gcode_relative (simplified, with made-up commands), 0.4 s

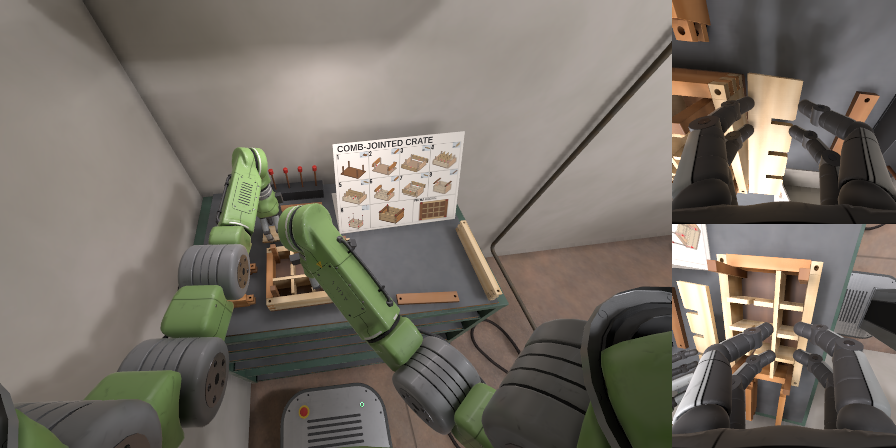R 416 -1 168, 17 -6 -98, -97 -16 -16, 22, tips 19 -19 146, 18 19 146, -18 19 147, -18 -19 147. L 626 130 85, -6 -9 -99, 99 8 -7, 48, tips 18 22 144, 18 -42 149, -18 -45 148, -18 14 148. Base. Head -6 54. Camera 107 -8 791, 58 -6 -81, -11 -99 0

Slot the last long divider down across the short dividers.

T1 G91 G1 X28.9 Y20.5 Z10.5 A-4.0 B-12.5 C9.4 S21.6
T2 G91 G1 X-27.2 Y11.9 Z47.4 A-10.0 B7.8 C7.7 S33.6
